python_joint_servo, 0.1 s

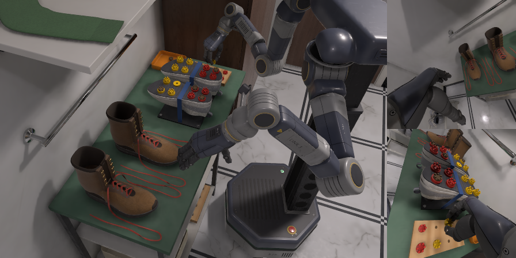R joints -15 14 72 100 24 -105 -88, 364 -343 119, 0 -1 -100, 79 61 0, 17, tips 15 30 124, 23 61 125, 6 62 126, -10 40 59, -21 40 54. L joints 89 70 -51 105 74 -95 3, 403 441 411, 0 0 -100, -100 0 0, 96, tips 15 12 123, 21 -106 124, 4 -106 125, -13 -107 122, -28 -104 102. Torso joints 709. Base. Camera 426 972 1144, 1 -65 -76, -100 -3 1
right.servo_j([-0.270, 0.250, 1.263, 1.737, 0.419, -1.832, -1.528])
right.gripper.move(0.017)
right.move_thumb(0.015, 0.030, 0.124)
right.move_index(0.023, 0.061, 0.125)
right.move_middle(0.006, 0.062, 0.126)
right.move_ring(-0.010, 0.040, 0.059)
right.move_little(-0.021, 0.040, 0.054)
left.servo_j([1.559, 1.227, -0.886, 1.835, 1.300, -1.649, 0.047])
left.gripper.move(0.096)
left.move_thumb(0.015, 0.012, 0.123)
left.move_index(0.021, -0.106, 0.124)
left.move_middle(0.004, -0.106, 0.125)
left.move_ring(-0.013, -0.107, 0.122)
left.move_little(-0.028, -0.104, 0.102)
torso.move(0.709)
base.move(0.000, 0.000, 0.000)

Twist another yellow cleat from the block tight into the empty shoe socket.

right.servo_j([-0.206, 0.326, 1.213, 1.808, 0.366, -1.951, -1.507])
right.gripper.move(0.001)
right.move_thumb(0.016, 0.047, 0.119)
right.move_index(0.022, 0.052, 0.122)
right.move_middle(0.006, 0.054, 0.123)
right.move_ring(-0.010, 0.041, 0.058)
right.move_little(-0.021, 0.041, 0.052)
